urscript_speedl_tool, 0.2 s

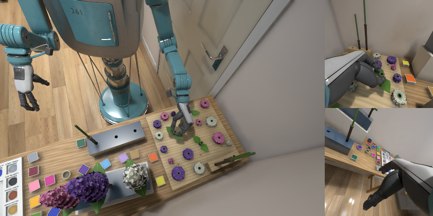R -431 589 324, 0 100 0, -6 0 -100, 96, tips 15 -12 123, 21 106 124, 4 106 125. L 126 677 219, -44 71 -55, -78 0 63, 4, tips 15 -33 124, 16 -59 125, 6 -44 67. Base. Camera 761, 9 89 44, 100 -10 0

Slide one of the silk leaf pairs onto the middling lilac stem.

speedl(in_tool([0.000, 0.000, 0.000, 0.00, 0.00, 0.00]), a=5) # right
rq_move(0) # right
set_thumb([0.000, 0.000, 0.000]) # right
set_index([0.000, 0.000, 0.000]) # right
set_middle([0.000, 0.000, 0.000]) # right
speedl(in_tool([0.194, 0.121, -0.027, -0.10, 0.00, 0.10]), a=5) # left
rq_move(255) # left
set_thumb([0.000, 0.000, 0.000]) # left
set_index([0.000, 0.000, 0.000]) # left
set_middle([0.000, 0.000, -0.008]) # left
set_base([0.000, 0.000, 0.00])
